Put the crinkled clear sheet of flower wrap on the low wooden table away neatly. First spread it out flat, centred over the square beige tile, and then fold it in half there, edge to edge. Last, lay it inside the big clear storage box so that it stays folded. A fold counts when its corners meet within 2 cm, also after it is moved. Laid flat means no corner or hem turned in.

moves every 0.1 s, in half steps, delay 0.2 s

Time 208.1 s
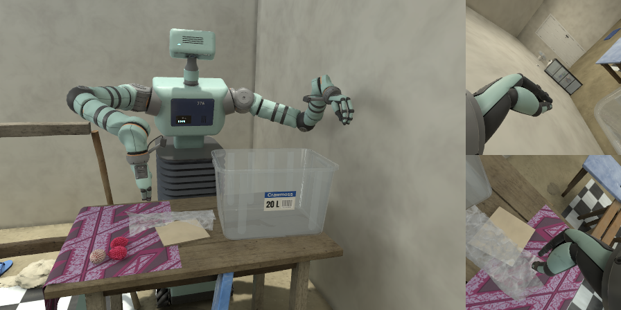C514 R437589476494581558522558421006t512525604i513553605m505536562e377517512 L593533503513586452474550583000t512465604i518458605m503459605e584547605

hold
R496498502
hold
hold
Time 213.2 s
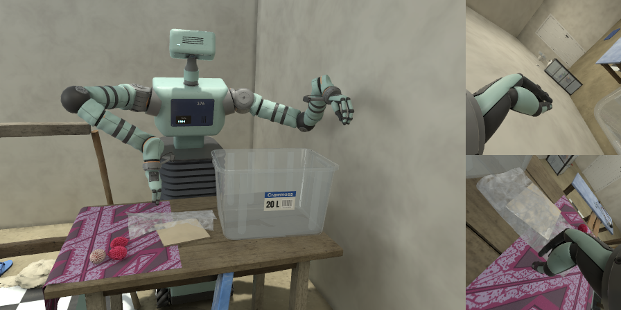C514 R432610516491596526525527407006t512525604i513552605m505536563e369519515 L593533503513586452475550583000t512465604i518458605m503459605e584547605

R499498503500500500500
hold
hold
hold
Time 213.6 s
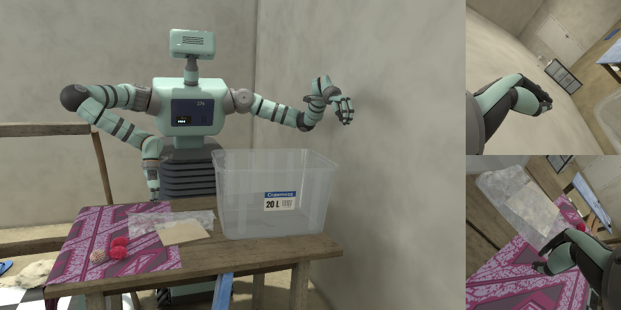C514 R432610516490596526525527407006t512525604i513552605m505536563e369519515 L593533503513587452474550583000t512465604i518458605m503459605e584547605

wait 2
L487496501500502500500
L472498502497504499500
L451500499495510498500
L428500498494514496500
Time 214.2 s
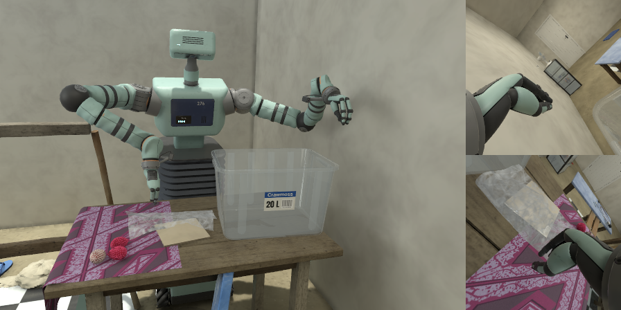C514 R432610516490596526525527407006t512525604i513552605m505536563e369519515 L590533503513586451476551583000t512465604i518458605m503459605e584548605

L403500497491518495500
L387502495490522493500
L378502495489526494500e481534474
L377502496489526494500e478536466
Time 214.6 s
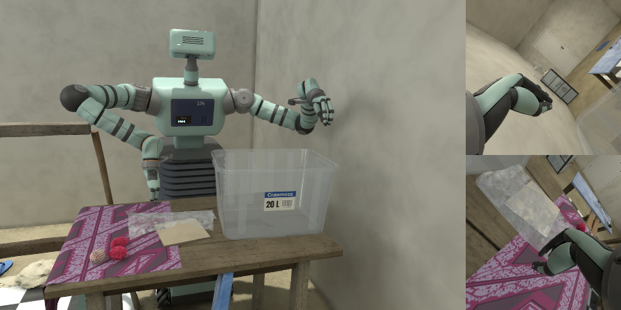C514 R432610516490596526525527407006t512525604i513552605m505536563e369519515 L570534501510583444489556582000t512465604i518458605m503459605e582552604

L377504496489526494500e476532463
L377504496489526494500e473530457
L377506496490526493500e468530451
L375508497491524491500e464530446
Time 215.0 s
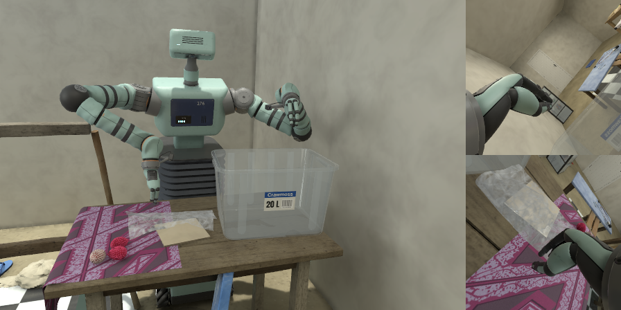C514 R432610516490596526525527407006t512525604i513552605m505536563e369519515 L543536500502577436507563577000t512465604i518458605m503459605e577559596

L378514500494522487500e459526446
L383520504496520482500
L387528509499518478500
L389534512502514475500
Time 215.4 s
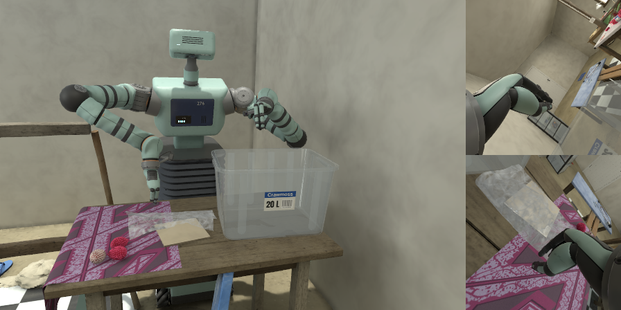C514 R432610516490596526525527407006t512525604i513552605m505536563e369519515 L517539499499574433525565571000t512465604i518458605m503459605e569565585

L391538513502512471500
L392542515503512468500
L393544517504510467500
L396546518505508469500
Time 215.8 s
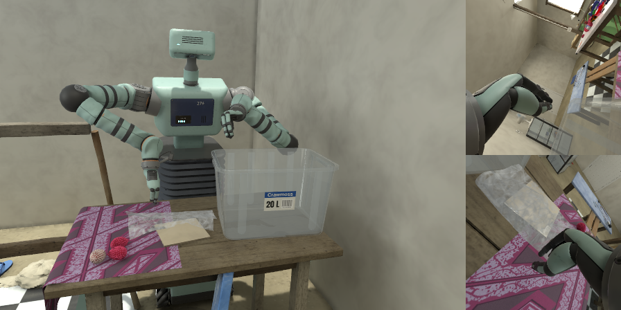C514 R432610516490596526525528407006t512525604i513552605m505536563e369519515 L493549502509574433546557569000t512465604i518458605m503459605e556569572

L406556520506504471500
L419570520508498474500
L445586524509488482500e439538506
L470598525511480490500e455546527
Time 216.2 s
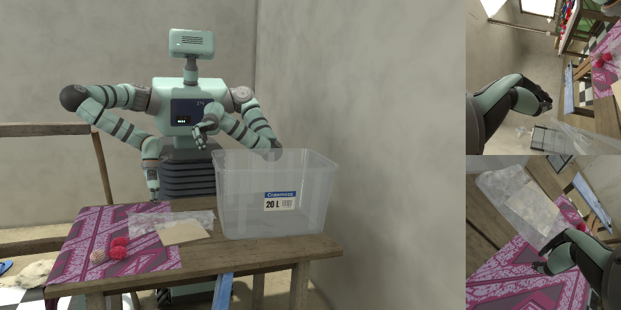C514 R431610516490596526525527407006t512525604i513552605m505536563e369519515 L475560505523573435558543569000t512465604i518458605m503459605e542573565

L487602524510478498500e471546538
L494600520508480503500e486538540
L497594517507484506500e497528537
L498586514504490505500e505518529
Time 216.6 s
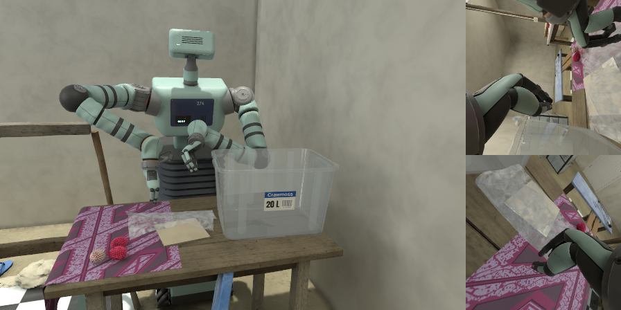C514 R431610516490596526525527407006t512525604i513552605m505536563e369519515 L468582510536575445550535580000t512465604i518458605m503459605e531583570

L495584513503496505500e510512522
L494582511502498508500e511510519
L495570509502498508500e507506514
L494558507503500505500e504504509
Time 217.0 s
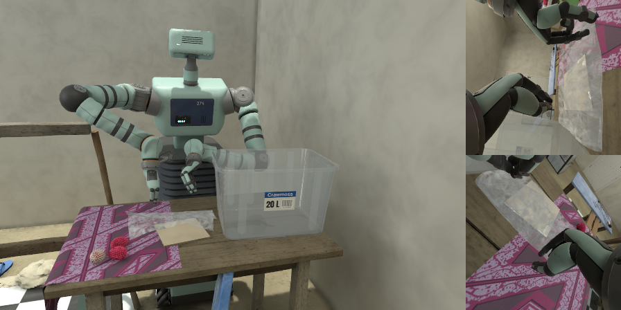C514 R431610516490596526525527407006t512525604i513552605m505536563e369519515 L467602513537578450543534584000t512465604i518458605m503459605e531588577

L496542506502500504500e503502505
L500530504
L501522502
L500522500
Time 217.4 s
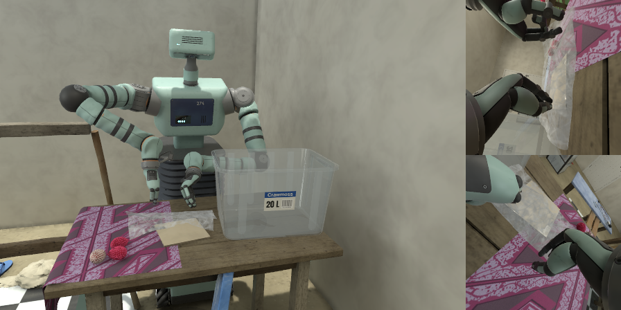C514 R431610516490596526525527407006t512525604i513552605m505536563e369519515 L466615514534580451541535585000t512465604i518458605m503459605e531589580

L500522500i499504499
L501522502t501493498i499507498m500502499
L501520502t502489497i499509497m500503499
L500518500
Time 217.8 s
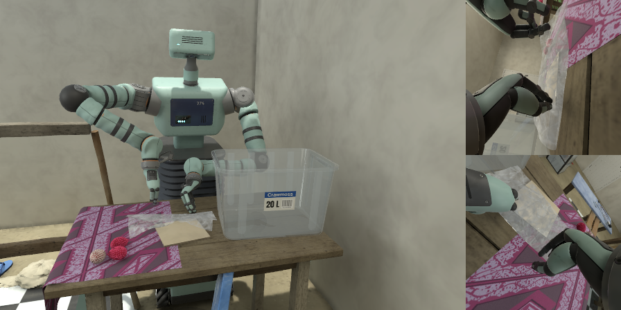C514 R431610516490596526525527407006t512525604i513552605m505536563e369519515 L466621514534580451541535585000t512465604i518458605m503459605e531590581

Li498508497
L501502502t502490497i498508497m501504499
L503500501m501504498
hold
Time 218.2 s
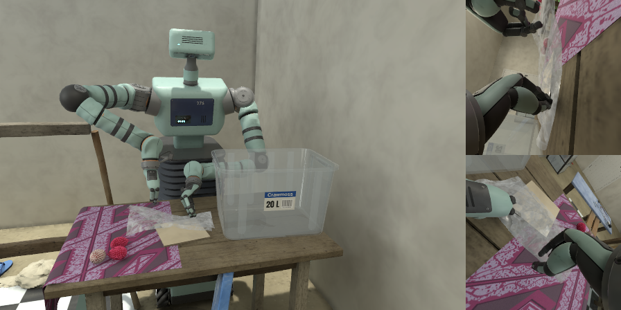C514 R431610516490596526525527407006t512525604i513552605m505536563e369519515 L466623514534580451541535584000t511463604i518460605m503460605e531590581

Lt503489496
Lm500505498
hold
hold
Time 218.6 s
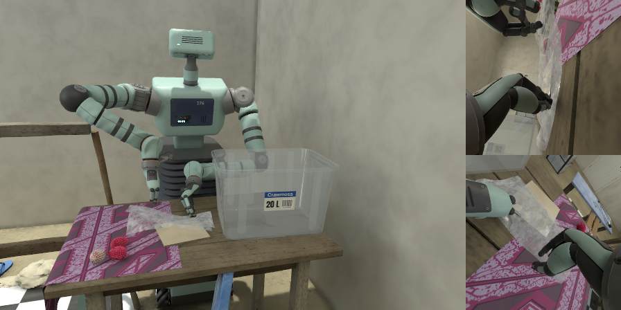C514 R431610516490596526525527407006t512525604i513552605m505536563e369519515 L466623514534580451541535585000t512463604i519460605m503460605e531590581

L502500504500498500500i498509496m501504498
L501500506500496500500
L499498507500494500500
L500498509500492500500t502489496
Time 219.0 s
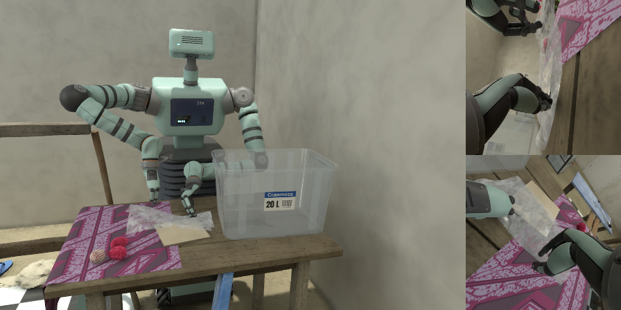C514 R431610516490596526525527407006t512525604i513552605m505536563e369519515 L466623515535580451539535585000t512462604i519460605m503461605e530591582

L499498512500492500500
L498498510500492500500
L500498509500492500500e487504501
L500498509500494500500
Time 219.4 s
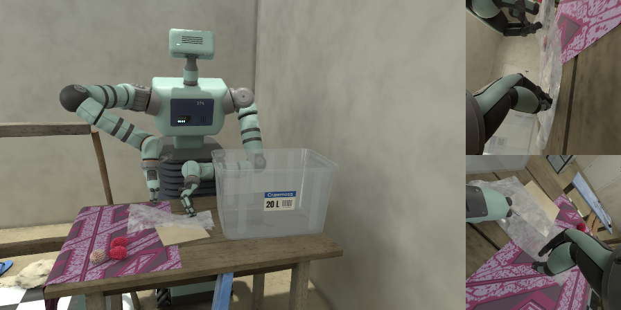C514 R431610516490596526525527407006t512525604i513552605m505536563e369519515 L466623516537580453534535587000t511462604i519460605m503461605e527593584

hold
hold
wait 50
R509500505500500496500
R520504510500502491500
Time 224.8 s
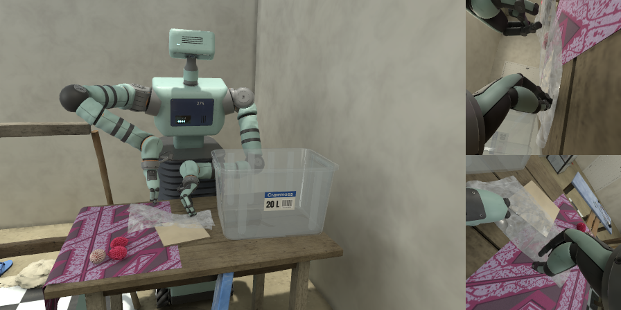C514 R431610516490596526525527407006t512525604i513552605m505536563e369519515 L466623517539580454532535588000t512462604i519460605m503461605e526593585

R534510517500504487500e520520491
R546514523500504482500
R549516524500504480500
R545516521500506480500
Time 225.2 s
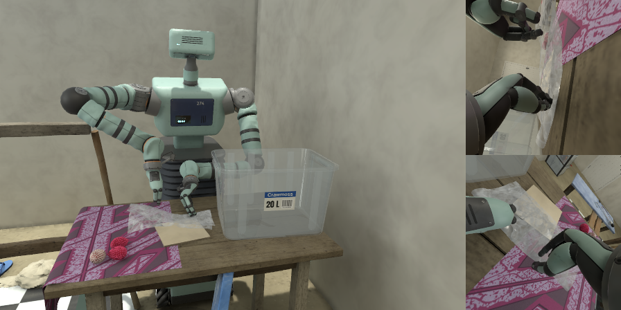C514 R437612518498596526525526407006t512525604i513552605m505536563e372524513 L466623517539580454532535588000t512462604i519460605m503461605e526594585

R532516516500504487500
R519518507498502492500
R509520500
R504522498
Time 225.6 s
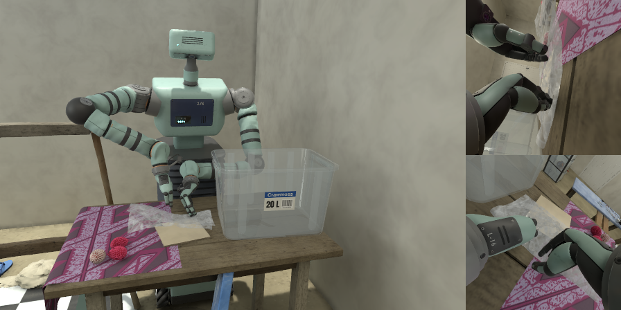C514 R446617522510596526525523406006t512525604i513552605m505536563e375531513 L466623517539580454532535588000t512462604i519460605m503461605e526594585

R503520496
R501516497
R495508498501500502500
R488500499500498504500
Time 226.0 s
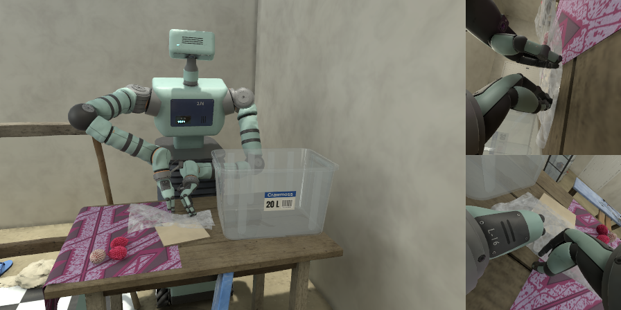C514 R447622521511596526525522406006t512525604i513552605m505536563e376535513 L466623517539580454532535588000t512462604i519460605m503461605e526594585

R483498497498498505500
R479498499496498506500i500501501e498488501
R479498499497498508500i500502501
R481496498499498507500
